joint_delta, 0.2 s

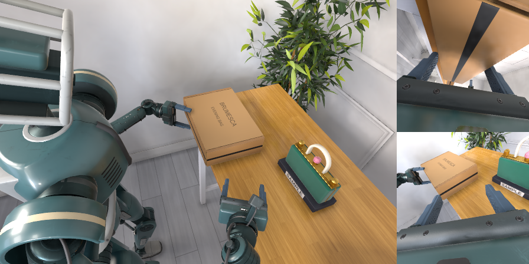R joints 65 69 -75 118 -53 24 -52, 463 -122 199, 38 87 -31, 92 -40 0, 86. L joints -23 11 36 109 -74 63 11, 381 342 47, 84 -54 -5, 7 2 100, 93. Torso joints 486. Base. Camera 285 -415 777, 12 67 -73, 98 -21 -2

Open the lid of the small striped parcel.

R500500500500500500501500 L497499500501498499503496 B500500500
